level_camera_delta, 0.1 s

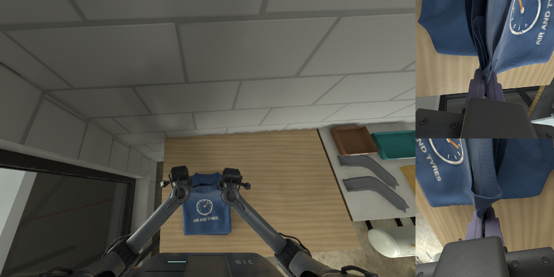R 101 836 14, 0 96 -28, 0 28 96, 7. L -122 836 24, 0 96 -27, 0 -27 -96, 8. Base. Head 0 69. Camera 1011, 0 93 36, 100 0 0

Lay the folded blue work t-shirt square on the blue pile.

R500516514493500500498 L500516513493500500499 B500500500
